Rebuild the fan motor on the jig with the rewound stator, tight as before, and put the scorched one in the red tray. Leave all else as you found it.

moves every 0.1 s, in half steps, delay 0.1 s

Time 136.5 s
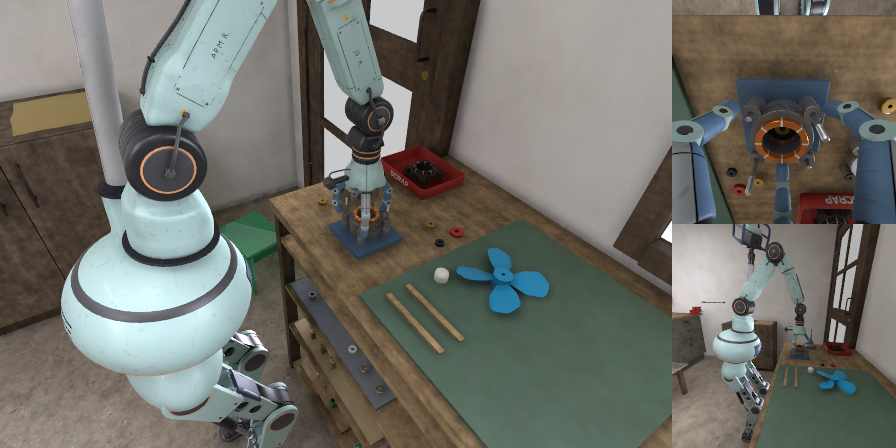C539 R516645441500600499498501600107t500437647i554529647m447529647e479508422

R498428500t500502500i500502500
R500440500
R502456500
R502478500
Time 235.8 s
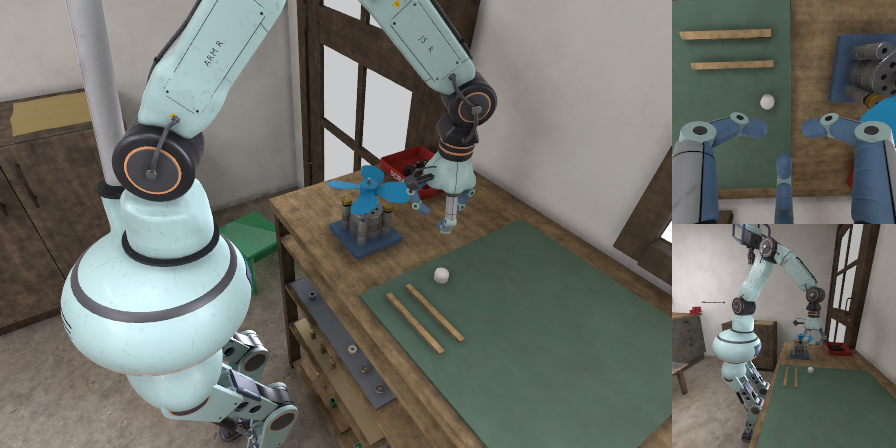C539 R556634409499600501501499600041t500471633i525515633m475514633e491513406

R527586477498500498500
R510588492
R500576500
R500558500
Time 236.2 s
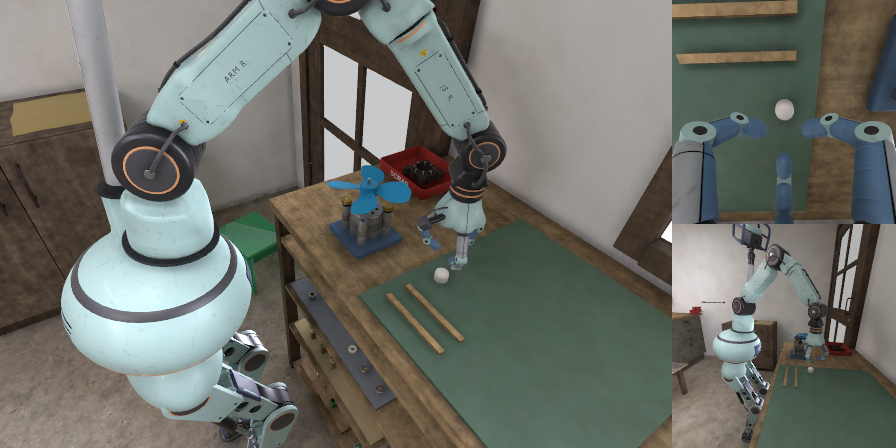C539 R559653406499600500501500600041t500471633i525515633m475514633e502524405

R500532500
hold
hold
hold
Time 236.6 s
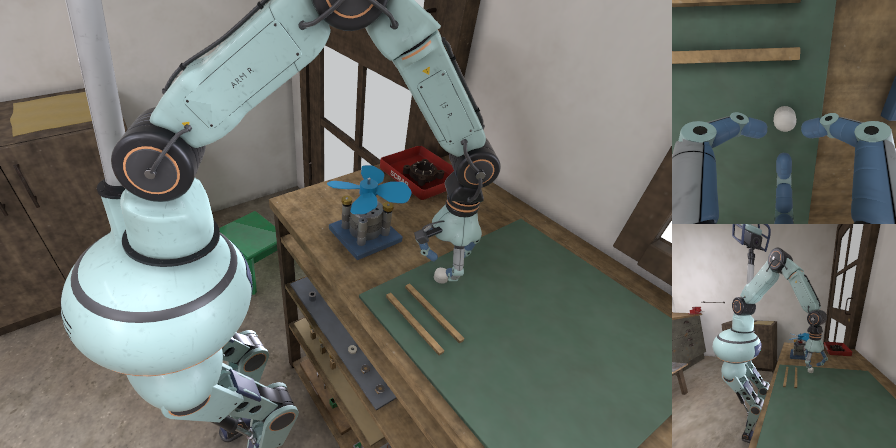C539 R559655406499600500501500600041t500471633i525515633m475514633e504526405

hold
R494516498
R488532498
R490540498
R498536500
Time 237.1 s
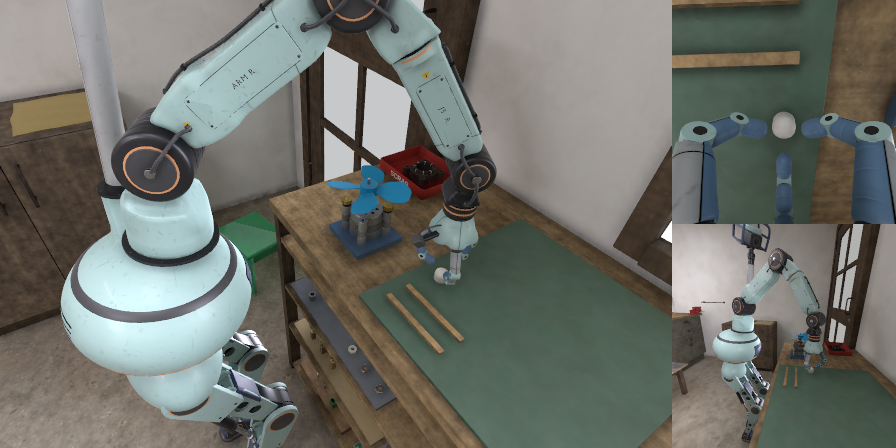C539 R558661405499600500501500600041t500471633i525515633m475514633e506529405

R500524500
hold
hold
hold
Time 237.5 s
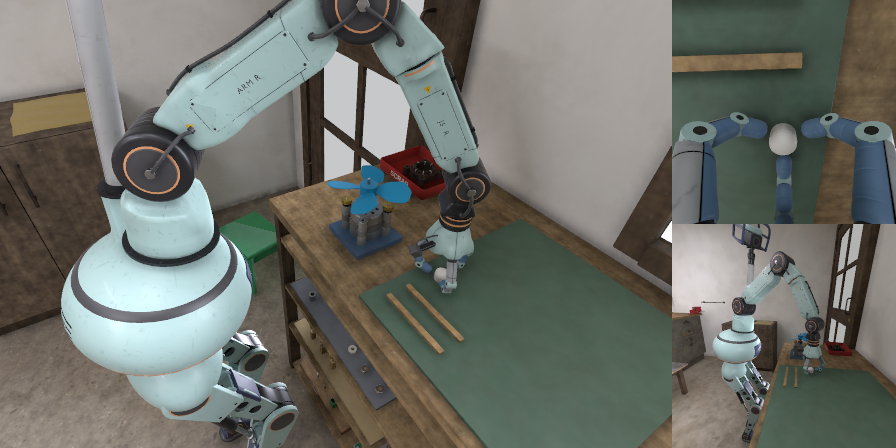C539 R558664405499600500501500600041t500471633i525515633m475514633e507531405

Rt500514500i490494500m510494500
hold
Rt500512500i489494500m511494500
Rt500500497i495497496m505497496
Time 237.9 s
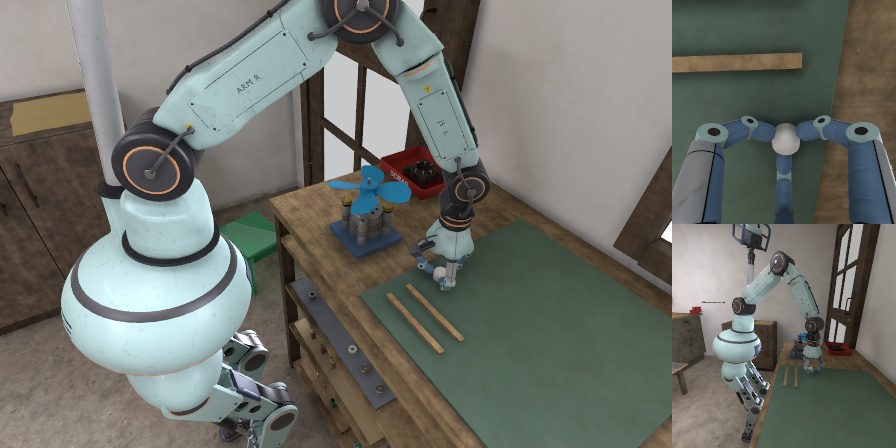C539 R558664406499600500501500600025t500482634i519511635m482511635e507530405

Rt500508492i484491487m515491487
Rt500516485i476486476m524486476
R500488500t500518486i475486476m525486476
R500466500i475486478m525486477
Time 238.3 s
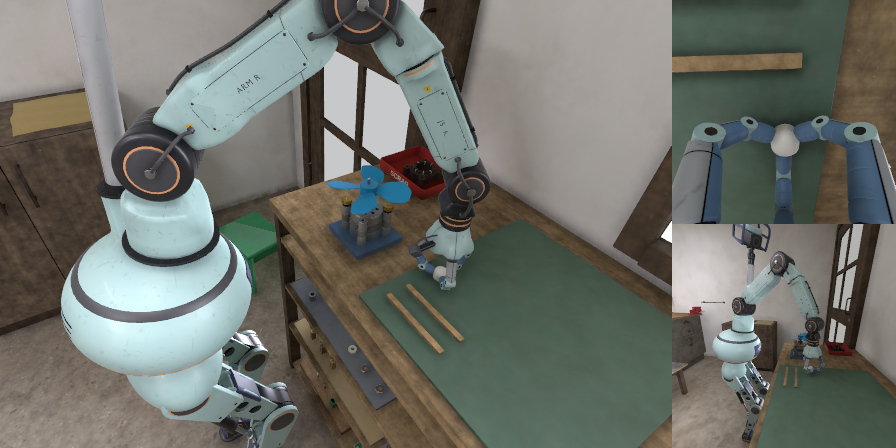C539 R558662406499600500501500600023t500481631i518510631m482510632e507530405

R500436500
R500408500
R494390504
R484384512
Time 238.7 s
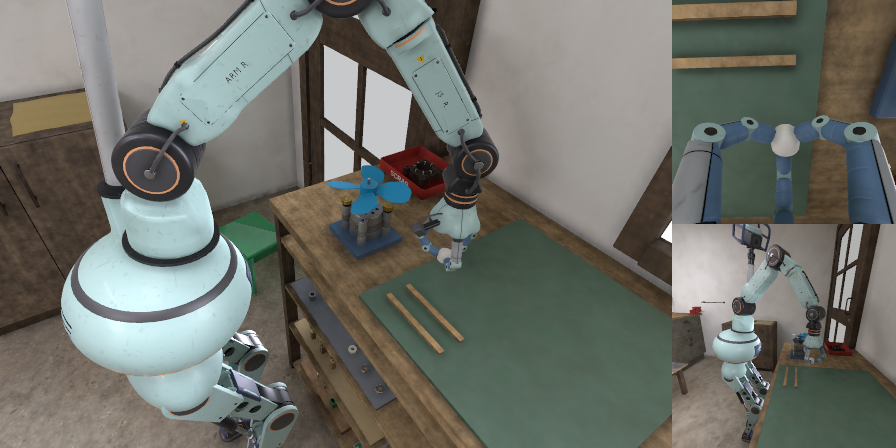C539 R557641406500600500501500600023t500481631i518510631m483510632e497519405

R465398533
R442424560
R422446578
R414458584
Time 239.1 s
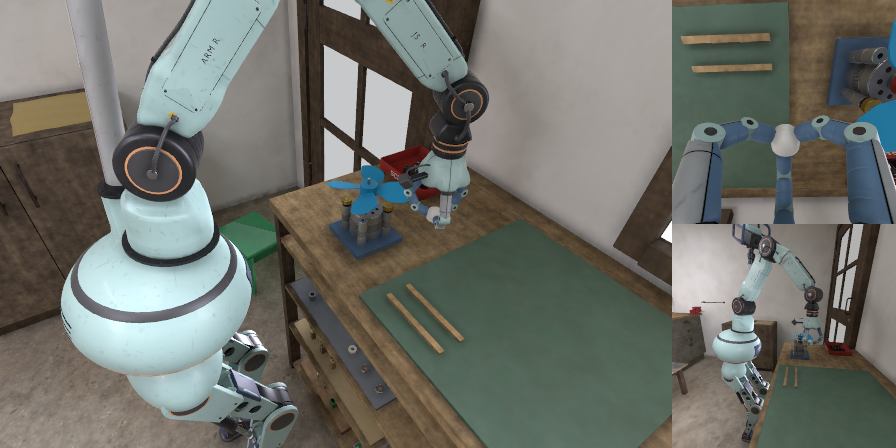C539 R546627417500600500501500600023t500481631i518510631m483510632e481506409

R412464587
R412468589
R416474582
R424484576
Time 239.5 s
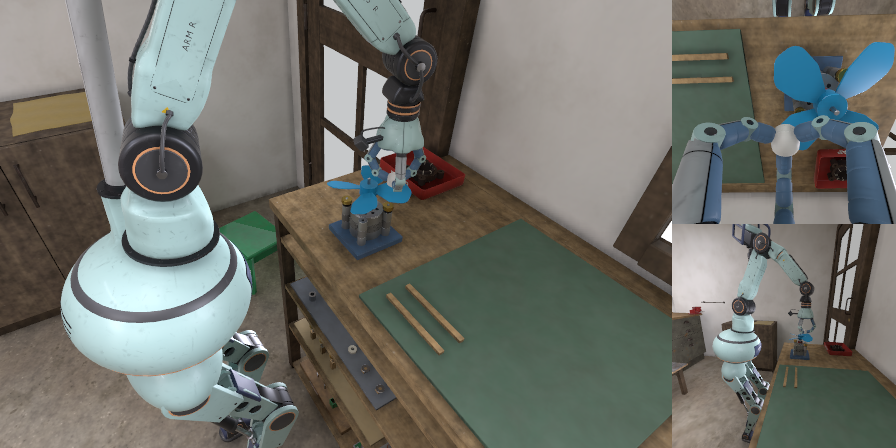C539 R527620435500600499501501600023t500481631i518510631m483510632e466499412

R446502556
R473526527
R494530508
R502518500
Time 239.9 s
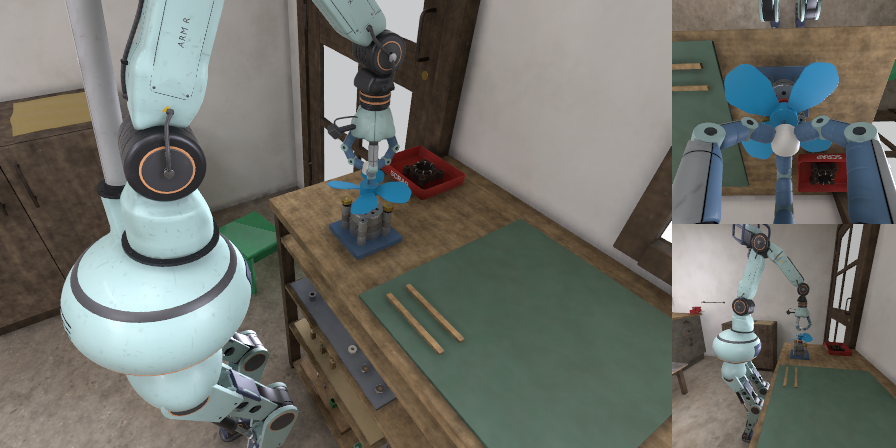C539 R519623442500600500501500600023t500481631i518510631m483510632e464499414

R500504500
hold
R500500500
hold
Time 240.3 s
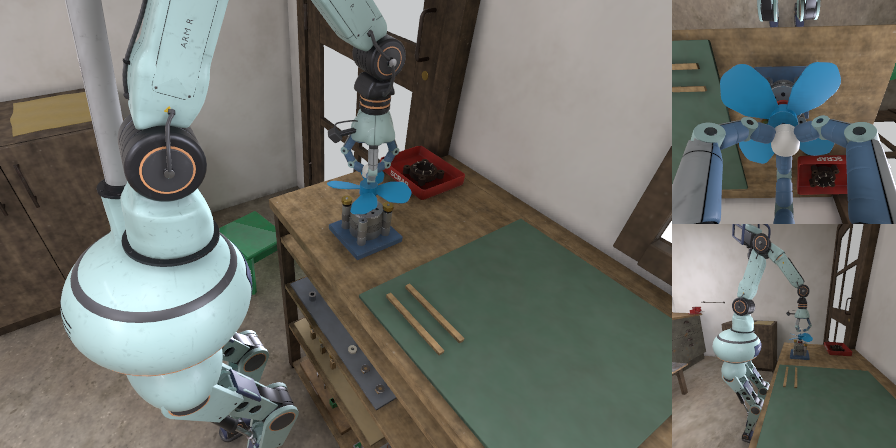C539 R519623442499600500501500600023t500481631i518510631m483510632e464499414

hold
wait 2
R500500498
R502502496
R502504498
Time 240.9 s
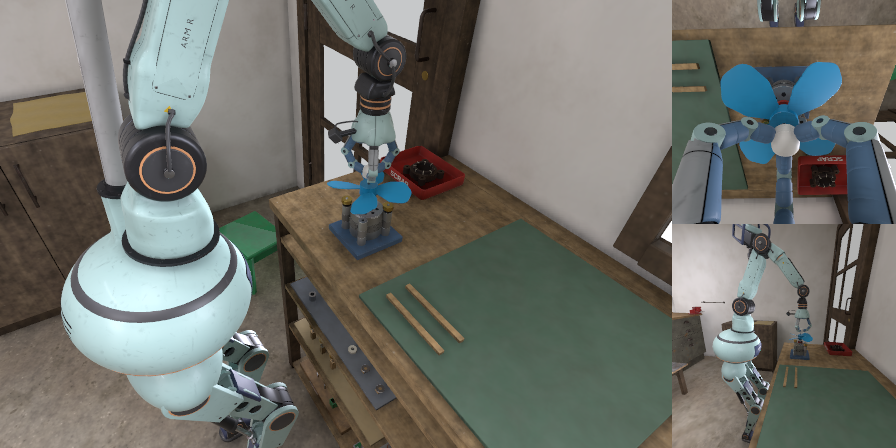C539 R519623441499600500501500600023t500481631i518510631m483510632e465499414

R500506500
R500508500
R500508500t500517488m524484477
R500508500
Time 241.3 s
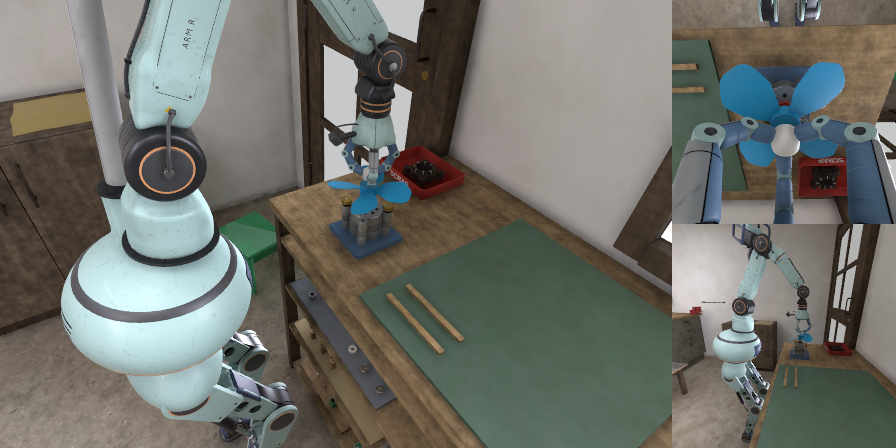C539 R519625441499600500501500600023t500481631i518510631m482510632e466500415

R500508500
hold
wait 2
R500502500
R500506500
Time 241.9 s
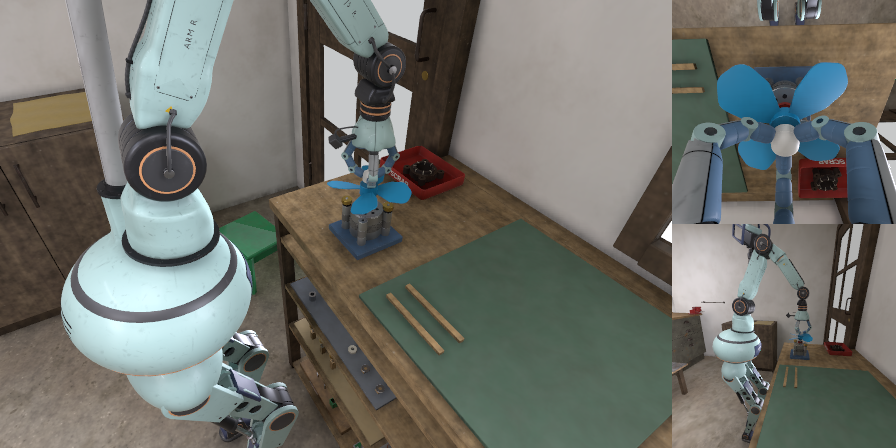C539 R519626441499600500501500600023t500481631i518510631m482510632e466500415

R500510500
R500510500
R500510500
R500510500
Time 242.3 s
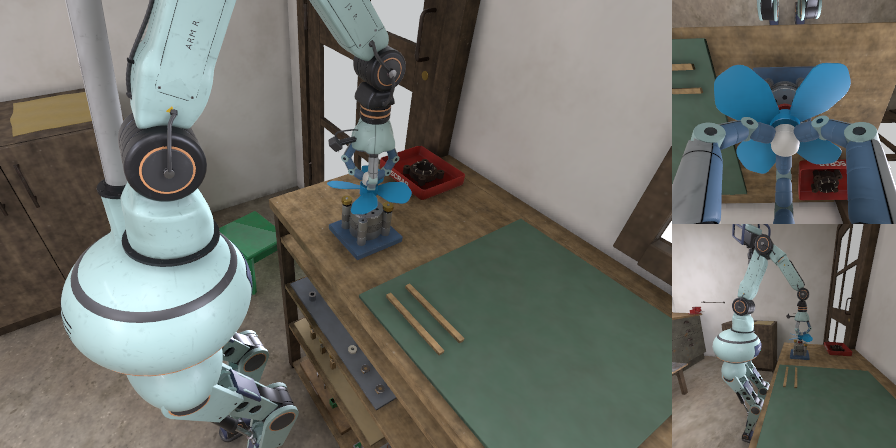C539 R519628441499600500501500600023t500481631i518510631m482510632e467501416

R500512500
R498516500
R498520500
R498522500m525486478
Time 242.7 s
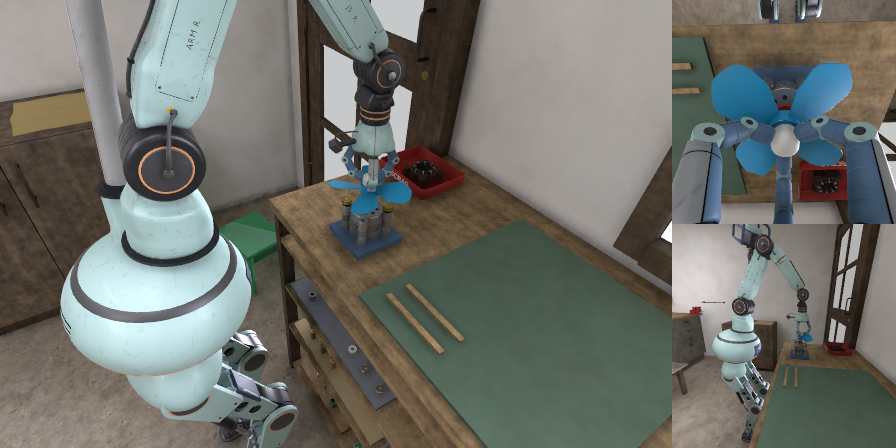C539 R519629441500600500501500600024t500481631i518510631m482510631e468501416

R500526498
R500530498
R500500500
Rt500518488m524486480
